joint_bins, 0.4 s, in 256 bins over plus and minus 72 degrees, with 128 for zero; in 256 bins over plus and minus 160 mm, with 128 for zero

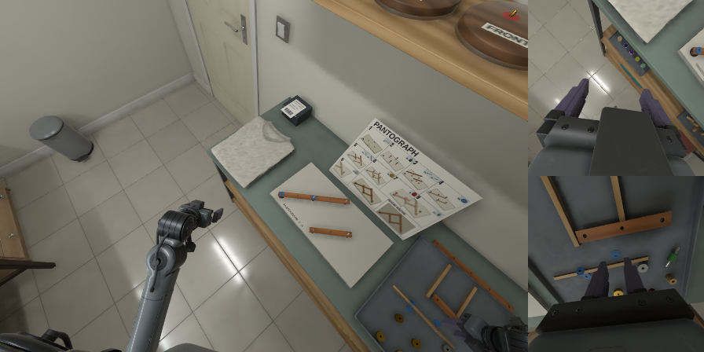R joints 56 96 -110 94 -36 0 -51, 196 -621 73, 0 0 -100, -65 -76 0, 29. L joints -27 -1 3 133 -3 -78 0, 369 260 163, 47 2 -88, 1 -100 -2, 94. Torso joints 573. Base. Camera 220 14 864, 42 10 -90, 23 -97 0

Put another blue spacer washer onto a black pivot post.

123 119 123 120 138 130 131 79 128 128 128 128 128 128 128 255 128 128 128 128
